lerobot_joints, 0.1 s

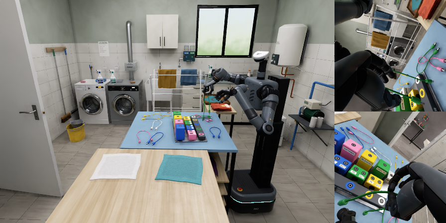R joints 88 57 -64 131 68 -99 98, 496 -28 287, 1 0 -100, 99 -16 1, 0, tips 18 46 108, 25 60 108, 6 45 63, -14 43 56. L joints 16 37 1 140 -112 76 135, 416 59 258, 63 -17 -76, -5 96 -26, 36, tips 17 -21 124, 26 -73 125, 6 -73 124, -15 -73 121. Torso joints 705. Base. Camera 958 1625 736, -6 -94 -34, -100 6 0
{"right_j1.pos": 88.0, "right_j2.pos": 56.7, "right_j3.pos": -63.7, "right_j4.pos": 130.8, "right_j5.pos": 67.7, "right_j6.pos": -99.3, "right_j7.pos": 98.5, "right_grip.pos": 0, "right_thumb_x.pos": 18.0, "right_thumb_y.pos": 45.5, "right_thumb_z.pos": 107.7, "right_index_x.pos": 25.2, "right_index_y.pos": 59.9, "right_index_z.pos": 107.7, "right_middle_x.pos": 5.6, "right_middle_y.pos": 44.9, "right_middle_z.pos": 63.5, "right_ring_x.pos": -13.6, "right_ring_y.pos": 43.3, "right_ring_z.pos": 56.1, "left_j1.pos": 15.8, "left_j2.pos": 37.3, "left_j3.pos": 1.0, "left_j4.pos": 139.8, "left_j5.pos": -112.4, "left_j6.pos": 75.9, "left_j7.pos": 135.3, "left_grip.pos": 37, "left_thumb_x.pos": 16.7, "left_thumb_y.pos": -20.7, "left_thumb_z.pos": 123.6, "left_index_x.pos": 25.9, "left_index_y.pos": -72.9, "left_index_z.pos": 124.8, "left_middle_x.pos": 5.6, "left_middle_y.pos": -72.9, "left_middle_z.pos": 124.4, "left_ring_x.pos": -14.9, "left_ring_y.pos": -73.0, "left_ring_z.pos": 121.2, "t1.pos": 705.0, "forward.pos": 0.0, "left.pos": 0.0, "turn_left.pos": 0.0}

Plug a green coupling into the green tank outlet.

{"right_j1.pos": 88.0, "right_j2.pos": 56.8, "right_j3.pos": -63.7, "right_j4.pos": 130.8, "right_j5.pos": 67.7, "right_j6.pos": -99.3, "right_j7.pos": 98.5, "right_grip.pos": 0, "right_thumb_x.pos": 20.1, "right_thumb_y.pos": 60.5, "right_thumb_z.pos": 97.6, "right_index_x.pos": 24.2, "right_index_y.pos": 47.3, "right_index_z.pos": 101.3, "right_middle_x.pos": 5.6, "right_middle_y.pos": 44.4, "right_middle_z.pos": 63.8, "right_ring_x.pos": -13.4, "right_ring_y.pos": 42.8, "right_ring_z.pos": 56.3, "left_j1.pos": 15.8, "left_j2.pos": 37.3, "left_j3.pos": 1.0, "left_j4.pos": 139.8, "left_j5.pos": -112.4, "left_j6.pos": 75.9, "left_j7.pos": 135.3, "left_grip.pos": 37, "left_thumb_x.pos": 16.8, "left_thumb_y.pos": -20.5, "left_thumb_z.pos": 123.6, "left_index_x.pos": 25.5, "left_index_y.pos": -73.0, "left_index_z.pos": 124.8, "left_middle_x.pos": 5.6, "left_middle_y.pos": -72.7, "left_middle_z.pos": 124.4, "left_ring_x.pos": -14.6, "left_ring_y.pos": -73.0, "left_ring_z.pos": 121.2, "t1.pos": 705.0, "forward.pos": 0.0, "left.pos": 0.0, "turn_left.pos": 0.0}
